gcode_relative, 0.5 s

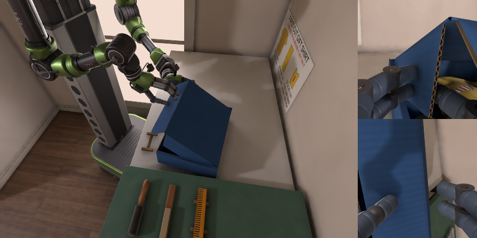R 473 -114 210, 77 26 -58, 58 11 81, 42, tips 0 -30 145, 12 29 147, -12 29 147. L 501 38 129, 99 -14 -8, -13 -99 6, 0, tips 0 9 144, 12 -7 145, -12 -9 146. Base. Camera 773 -562 730, -33 56 -76, 87 49 -2

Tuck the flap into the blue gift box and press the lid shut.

T1 G91 G1 X0.0 Y0.0 Z0.0 A0.0 B0.0 C0.0 S44.7
T1 M100 (thumb) 0.0 -1.0 0.2
T2 G91 G1 X0.0 Y0.0 Z0.0 A0.0 B0.0 C0.0 S10.0
T2 M100 (thumb) 0.0 17.4 6.2
T2 M100 (index) 0.0 -9.3 0.9
T2 M100 (middle) 0.0 -17.2 6.4
